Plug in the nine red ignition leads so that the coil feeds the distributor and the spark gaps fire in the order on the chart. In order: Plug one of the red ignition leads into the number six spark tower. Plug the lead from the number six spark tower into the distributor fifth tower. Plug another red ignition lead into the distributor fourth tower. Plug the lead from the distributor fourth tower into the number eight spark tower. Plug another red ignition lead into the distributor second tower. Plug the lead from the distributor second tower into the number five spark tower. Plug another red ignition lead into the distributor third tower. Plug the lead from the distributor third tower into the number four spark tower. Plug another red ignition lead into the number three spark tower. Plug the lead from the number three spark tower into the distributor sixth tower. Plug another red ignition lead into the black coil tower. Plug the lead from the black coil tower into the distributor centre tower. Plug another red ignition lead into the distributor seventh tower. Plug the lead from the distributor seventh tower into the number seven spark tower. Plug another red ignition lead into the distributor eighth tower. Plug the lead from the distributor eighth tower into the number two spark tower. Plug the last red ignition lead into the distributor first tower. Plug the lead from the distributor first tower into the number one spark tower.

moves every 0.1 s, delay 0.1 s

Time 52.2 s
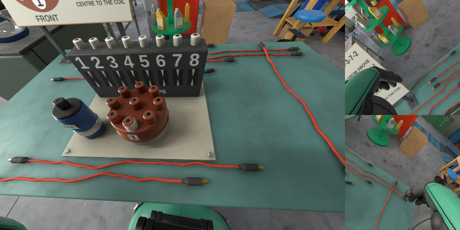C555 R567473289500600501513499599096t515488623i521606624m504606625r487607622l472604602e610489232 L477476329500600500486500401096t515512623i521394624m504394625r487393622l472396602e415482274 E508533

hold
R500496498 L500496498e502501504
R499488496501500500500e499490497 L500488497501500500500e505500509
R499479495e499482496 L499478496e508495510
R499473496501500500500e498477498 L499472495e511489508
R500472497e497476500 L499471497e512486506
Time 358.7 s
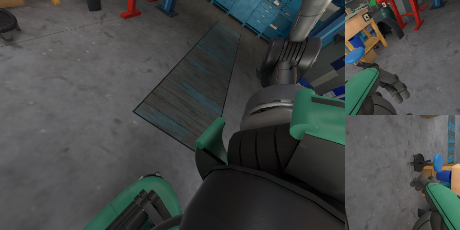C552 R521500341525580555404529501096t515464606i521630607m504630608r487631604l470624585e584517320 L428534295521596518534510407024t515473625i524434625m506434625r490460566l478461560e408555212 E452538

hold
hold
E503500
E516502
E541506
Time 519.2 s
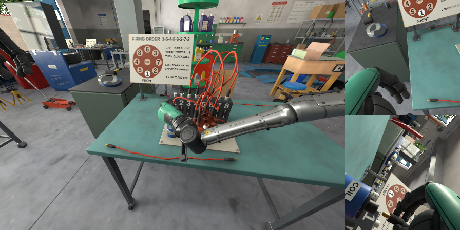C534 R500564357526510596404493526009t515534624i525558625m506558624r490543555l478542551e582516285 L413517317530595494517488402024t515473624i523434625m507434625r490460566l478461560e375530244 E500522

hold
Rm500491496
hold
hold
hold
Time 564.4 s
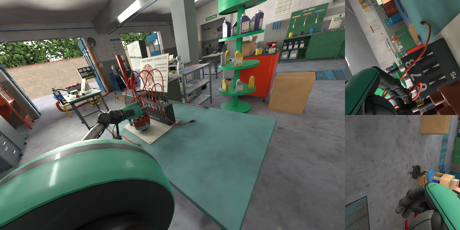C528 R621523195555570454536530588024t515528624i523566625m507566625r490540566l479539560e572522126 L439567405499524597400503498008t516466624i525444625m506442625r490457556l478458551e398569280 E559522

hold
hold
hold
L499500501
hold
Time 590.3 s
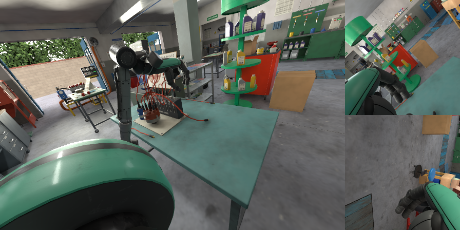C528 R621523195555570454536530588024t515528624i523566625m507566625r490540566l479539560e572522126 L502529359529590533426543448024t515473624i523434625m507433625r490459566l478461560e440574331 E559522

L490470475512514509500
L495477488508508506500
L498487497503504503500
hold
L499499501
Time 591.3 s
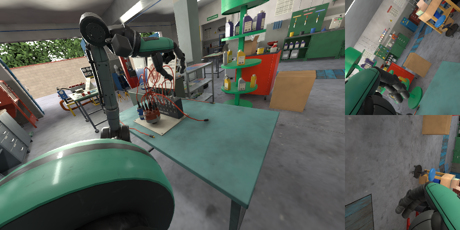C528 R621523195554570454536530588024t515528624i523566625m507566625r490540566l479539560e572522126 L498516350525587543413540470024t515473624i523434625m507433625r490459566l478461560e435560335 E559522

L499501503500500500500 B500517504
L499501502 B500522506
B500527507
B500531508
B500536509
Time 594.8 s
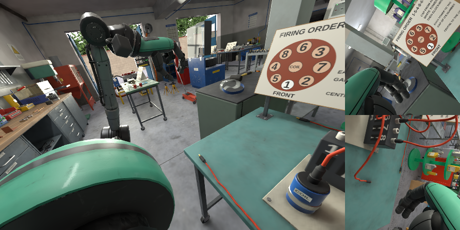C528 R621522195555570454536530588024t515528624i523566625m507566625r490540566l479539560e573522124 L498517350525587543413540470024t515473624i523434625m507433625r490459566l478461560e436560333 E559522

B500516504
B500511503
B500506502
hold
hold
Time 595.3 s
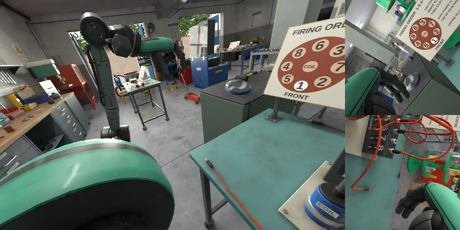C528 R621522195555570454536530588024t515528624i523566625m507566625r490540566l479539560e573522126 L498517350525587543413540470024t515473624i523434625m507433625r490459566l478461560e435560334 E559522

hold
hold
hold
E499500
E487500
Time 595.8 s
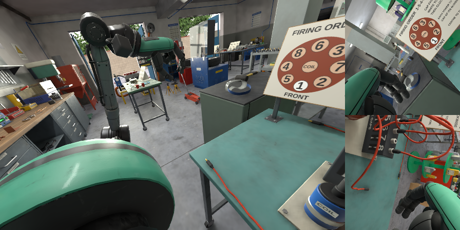C528 R621522195555570454536530588024t515528624i523566625m507566625r490540566l479539560e572522126 L498517350525587543413540470024t515473624i523434625m507433625r490459566l478461560e435560335 E559522

E465500
E436500
E405500
E378500
E355500
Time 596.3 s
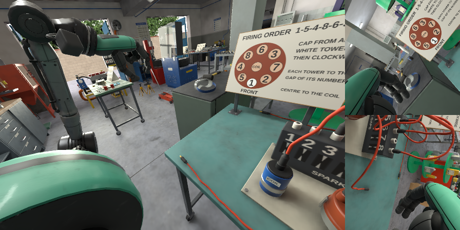C531 R625521230565570471510530595024t515528624i523566625m507566625r490540566l479539560e598521150 L464516345512587548425540447024t515473624i523434625m507433625r490459566l478461560e408559313 E543522

E340500
E332500
E332500
E339500
E353500
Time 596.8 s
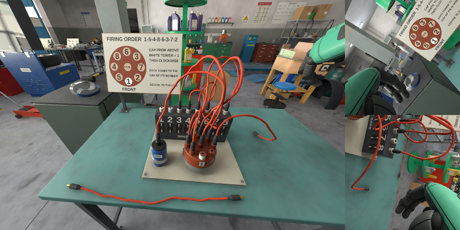C535 R581520323565570529436530571024t515528624i523566625m507566625r490540566l479539560e622520249 L388514280472587541489540409024t515473624i523434625m507433625r490459566l478461560e374558217 E494522

E375500
E402500
E434500
hold
hold
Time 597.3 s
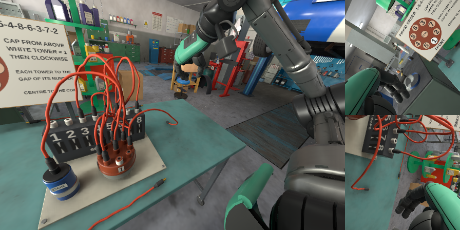C531 R517521352540570560408530526024t515528624i523566625m507566625r490540566l479539560e591521312 L377516212454587520540540418024t515473624i523434625m507433625r490459566l478461560e399559151 E461522

hold
hold
hold
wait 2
R500487500504499501500
R497475502510497501500
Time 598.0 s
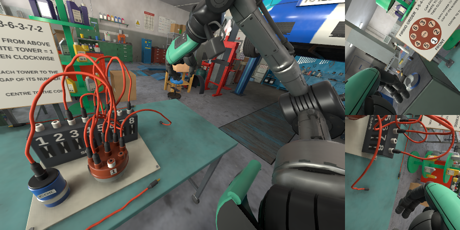C531 R513521352538570561407530523024t515528624i523566625m507566625r490540566l479539560e588521315 L377516208454587518543540419024t515473624i523434625m507433625r490459566l478461560e402560148 E459522

R485479510517494500500
R472492520523490499500
R465507528526487498500
R463516532526485498500
R463522531525483498500
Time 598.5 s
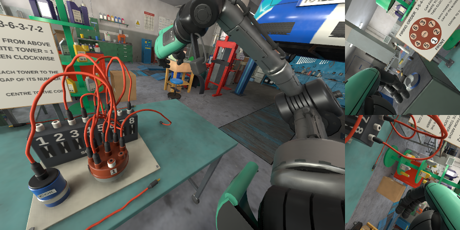C531 R501515363527542587404524518024t515528624i523566625m507566625r490540566l479539560e586521316 L377516208454587518543540419024t515473624i523434625m507433625r490459566l478461560e402560148 E459522

R465525529524482497500
R468527526523481496500
R472529524523480495500
R476530522522479494500
R480531520521479493500
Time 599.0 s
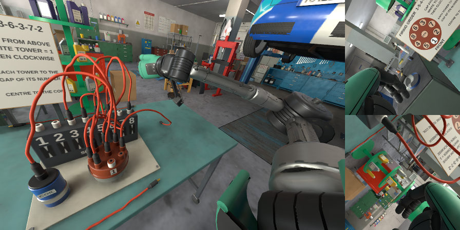C531 R482526378498501600404528497024t515528624i523566625m507566625r490540566l479539560e587529317 L377516208454587518543540419024t515473624i523434625m507433625r490459566l478461560e402560148 E459522

R485530517520478492500
R489530514519478490500
R494530512519479489500
R497529511518479488500
R500527508515480486500
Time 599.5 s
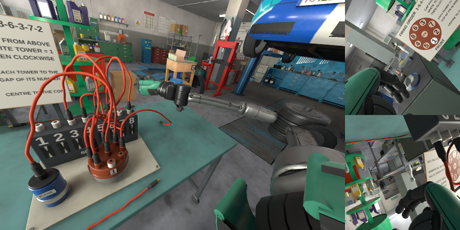C531 R474540385459471587416549477024t515528624i523566625m507566625r490540566l479539560e590536316 L377516208454587518543540419024t515473624i523434625m507433625r490459566l478461560e402560148 E459522

R502523507514481486500
R504519506514482486500e497487501
R506521505513482483500e496490501
R508523504512482481500e495493503
R510521504511482480500e494495505
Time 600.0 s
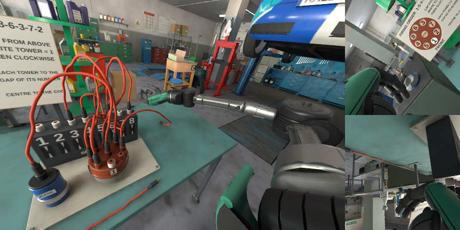C531 R475552388425469558444576469024t515528624i523566625m507566625r490540566l479539560e590533316 L377516208454587518543540419024t515473624i523434625m507433625r490459566l478461560e402560148 E459522

R510518503510483478500e493497506
R511517502510484477500e493499506
R511515501510485477500e492498506
R511513500509485477500e490498507 Le501500500
R512512500508485476500e488496509
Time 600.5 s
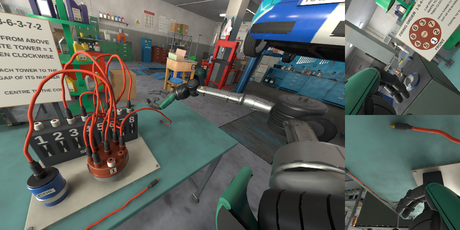C531 R480562387404496529488596475024t515528624i523566625m507566625r490540566l479539560e587531317 L378515208454587518543540419024t515473624i523434625m507433625r490459566l478461560e402559147 E459522

R512512500507486476500e486493509
R512512499507486475500
R510509499507487475500
R510509499506487475500
R510509498506487474500
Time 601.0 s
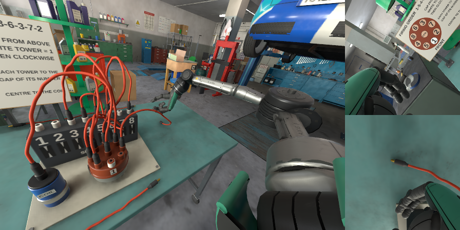C531 R487570387406533508532594488024t515528624i523566625m507566625r490540566l479539560e580528322 L377516208454587518543540419024t515473624i523434625m507433625r490459566l478461560e402559148 E459522

R510509498506488474500e478490508
R509509498505488474500e475490508
R507510498504488473500e473489506
R506510498504488473500e472494507
R505511499504489473500e470497507
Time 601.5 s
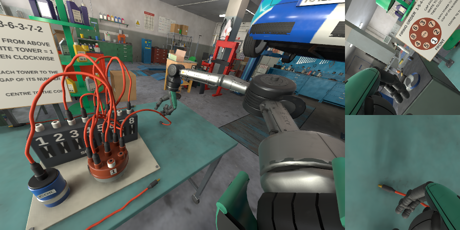C531 R493577386432573495573568508024t515528624i523566625m507566625r490540566l479539560e567522325 L377516208454587518543540419024t515473624i523434625m507433625r490459566l478461560e402560148 E459522

R504512499504489473500
R503514499504489473500
R502516499503489473500
R500520500503489473500
R498523502503489473500
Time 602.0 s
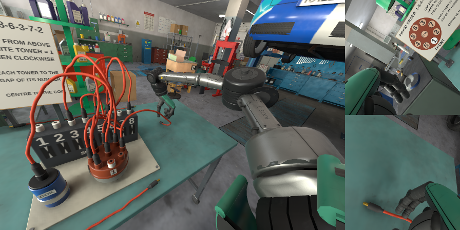C531 R498586386481598492593520530024t515528624i523566625m507566625r490540566l479539560e550521328 L377516208454587518543540419024t515473624i523434625m507433625r490459566l478461560e402560148 E459522

R497521502503491478500
R496517502503494484500
R498510501502496491500
hold
hold
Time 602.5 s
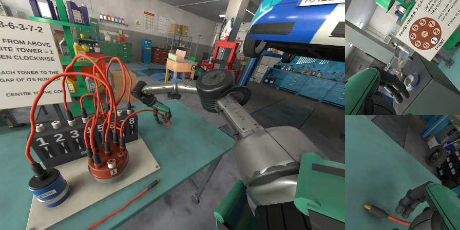C531 R498595387513599495591490541024t515528624i523566625m507566625r490540566l479539560e534525329 L377516208454587518543540419024t515473624i523434625m507433625r490459566l478461560e402560148 E459522

hold
hold
R499504513497499499500
R498509525495499498500
R498511521496499498500
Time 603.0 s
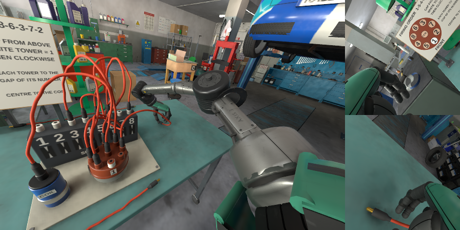C531 R498596391513599493590491542024t515528624i523566625m507566625r490540566l479539560e531526329 L377516208454587518543540419024t515473624i523434625m507433625r490459566l478461560e402560148 E459522

R498511510
R499509503e497512501
R500509501e501511501
R501508501
R500505501
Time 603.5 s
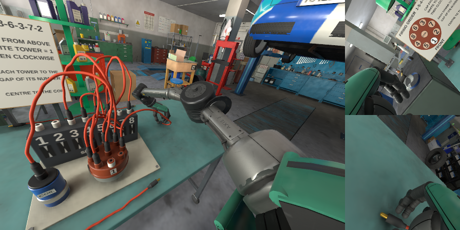C531 R498601395515598490590491543024t515528624i523566625m507566625r490540566l479539560e524535328 L377516208454587518543540419024t515473624i523434625m507433625r490459566l478461560e402559148 E459522

hold
R500501499
hold
R500500500
hold
R500500500
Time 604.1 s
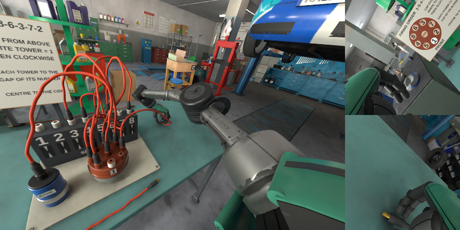C531 R498602395515598491590491543024t515528624i523566625m507566625r490540566l479539560e524536328 L377516208454587518543540419024t515473624i523434625m507433625r490459566l478461560e402559148 E459522

Rt500501500i500499500m500498500
R501499500499500500500t501504499m500497499
Rt500502500m500498500
Rt500504500i500496500m500495500
hold
Rt500503500i500496500m500495500
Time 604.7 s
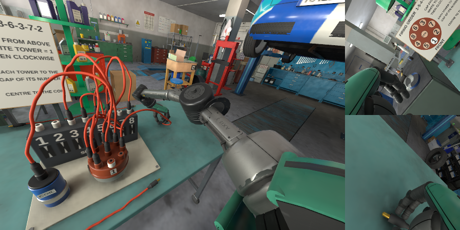C531 R498602395515598490590491543019t515530624i523565625m507563625r490540566l479539560e524536328 L377516208454587518543540419024t515473624i523434625m507433625r490459566l478461560e402559148 E459522

Rt500504500i500496500m500495500
Rt500499500i500496500m500499500
Ri500497500m500500499
Rt501510497i500497499m499494497r500500499l500500499
Rt502521493i499493497m499490496r500500497l501500497
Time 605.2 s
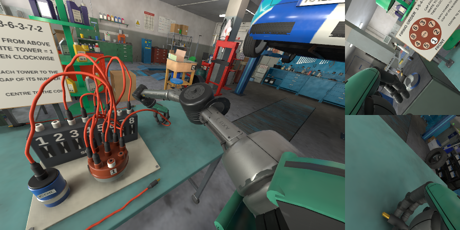C531 R498602395515598490590491543014t515530625i524559626m507560625r490540566l479539560e524536328 L377516208454587518543540419024t515473624i523434625m507433625r490459566l478461560e402559148 E459522

Rt503527489i498489495m499487494
Rt502525490r500500497
Rt502524491m499487494r500500497l501500497
hold
Rr500500497
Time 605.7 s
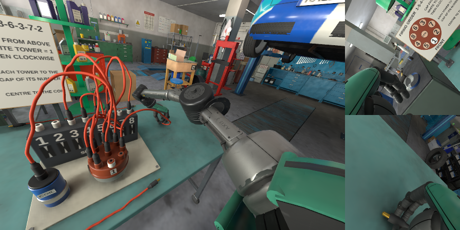C531 R498602395515598490590491543010t515534624i523559625m506559625r490540561l479539556e524536328 L377516208454587518543540419024t515473624i523434625m507433625r490459566l478461560e402559148 E459522

Rr500500497l500500498
R500497500
R501486500501501502500
R501473498501504506500r500501498l500501499
R500462492501509513500
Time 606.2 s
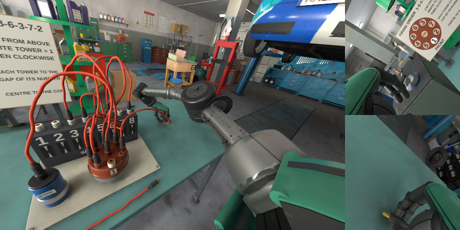C531 R498599395513599490591492542010t515534624i523560625m506559625r490540558l479539553e525534328 L377516208454587518543540419024t515473624i523434625m507433625r490459566l478461560e402559148 E459522

R498458485500514519500
R497460479498517521500r499501499l500501499
R496466476496518521500
R496470474494519520500
R495472473493520519500t501523491r500502499l500501499
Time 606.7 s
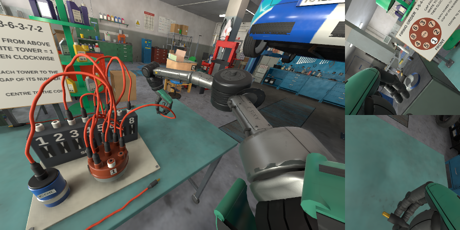C531 R495579385476597490595525516010t515534624i523559625m506559625r490541557l478541552e543523329 L377516208454587518543540419024t515473624i523434625m507433625r490459566l478461560e402559148 E459522

R495473471491520518500
R495474470490520517500
R496475469488521515500
R496476468486521514500
R495477468485520514500
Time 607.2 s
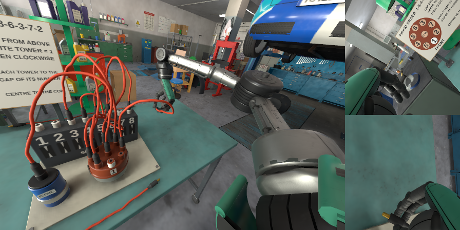C531 R491565370445583491582552476010t515534624i523559625m506559625r490543556l478542551e559521327 L377516208454587518543540419024t515473624i523434625m507433625r490459566l478461560e402559148 E459522

R494478468484520513500
R494480468483520512500e523502493
R494482468482520511500e524504492
R494485470481519510500
R493487471481519509500
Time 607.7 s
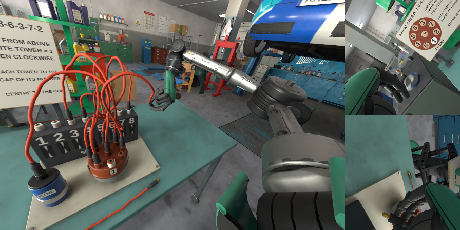C531 R487553353425566494553554435010t515534624i523559625m506559625r490543556l478542551e573523324 L377516208454587518543540419024t515473624i523434625m507433625r490459566l478461560e402559148 E459522

R492488474481519509500m500486493
R491490476480519509500
R491493479480519509500
R489495482481519508500
R487497488482520509500
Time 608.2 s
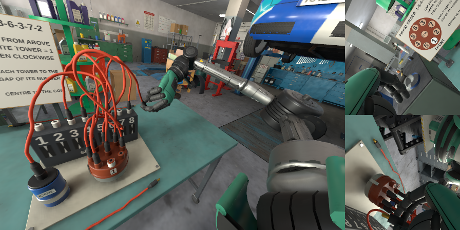C531 R482547341415552502518533407010t515534624i524559625m507559625r490543556l478542551e584529319 L377515208454587518543540419024t515473624i523434625m507433625r490459566l478461560e402559148 E459522

R485499494483521509500
R482503501486523509500
R478506508489524510500
R473509514493525510500
R469510518497526510500
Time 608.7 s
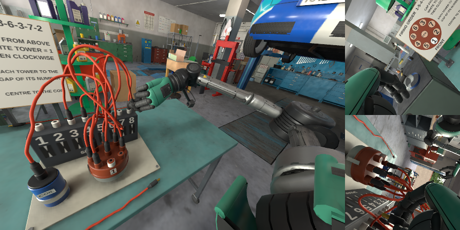C531 R474547340412542522481510402010t515534624i524559625m507559625r490543556l478542551e591535315 L377515208454587518543540419024t515473624i523434625m507433625r490459566l478461560e402559148 E459522

R466512519501526509500
R466513518504525509500
R474510513504519508500t503523491
R484507508504513506500e493494506
R493504504e496495502
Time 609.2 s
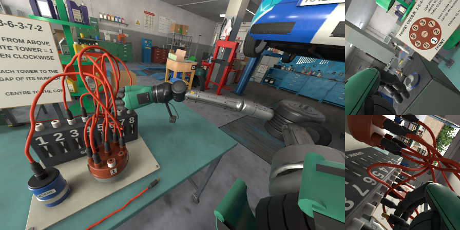C531 R458552351424527559439503420010t515534624i524559625m507559625r490543556l478542551e588535317 L377516208454587518543540419024t515473624i523434625m507433625r490459566l478461560e402559148 E459522

hold
R500502500500501500500t502520493i498491497m498487494
Rt502516495i499493498m498489495
hold
Rm500490495
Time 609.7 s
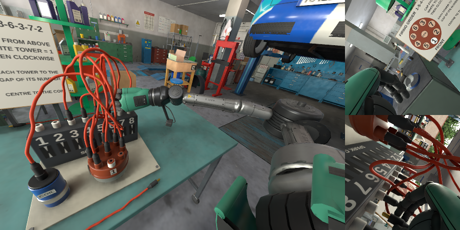C531 R456553352426524563436504423010t515533624i523559625m506558625r490543556l478542551e587534318 L377516208454587518543540419024t515473624i523434625m507433625r490459566l478461560e402560148 E459522

Rt501518494
hold
hold
Rm499492496
hold
R500499499
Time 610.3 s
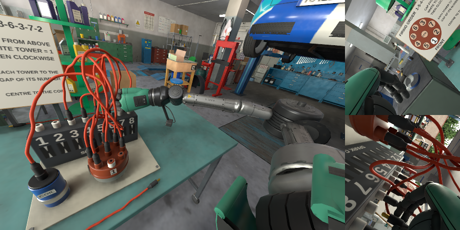C531 R456553352426524563436504423011t516532624i524559625m507557625r490543556l478542551e587534318 L377516208454587518543540419024t515473624i523434625m507433625r490459566l478461560e402560148 E459522

hold
hold
hold
hold
hold
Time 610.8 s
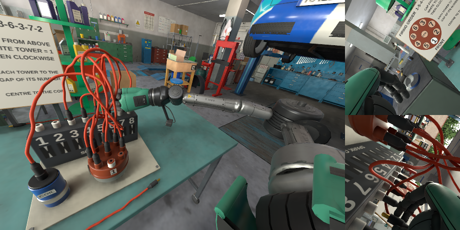C531 R456553352426524563436504423011t516533624i524559625m507557624r490543556l478542551e587534318 L377516208454587518543540419024t515473624i523434625m507433625r490459566l478461560e402560148 E459522

hold
hold
hold
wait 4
Rt500518494m499493497
hold
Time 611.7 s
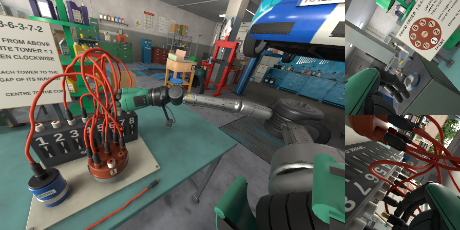C531 R456553352426524563436504423011t516532624i524559625m507557624r490543556l478542551e587534318 L377516208454587518543540419024t515473624i523434625m507433625r490459566l478461560e402560148 E459522

hold
hold
Rt501519493m500491496
hold
Rt501520493i498493497
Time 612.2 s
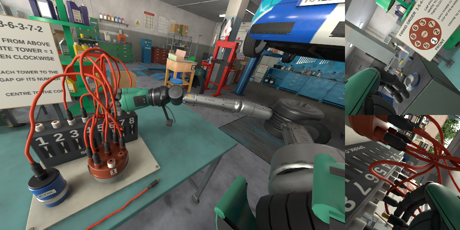C531 R456553352426524563436504423011t515533624i524559625m506558625r490543556l478542551e587534318 L377516208454587518543540419024t515473624i523434625m507433625r490459566l478461560e402560148 E459522

hold
hold
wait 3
Rt501521492
hold
Rt501522492i499492498m499490496
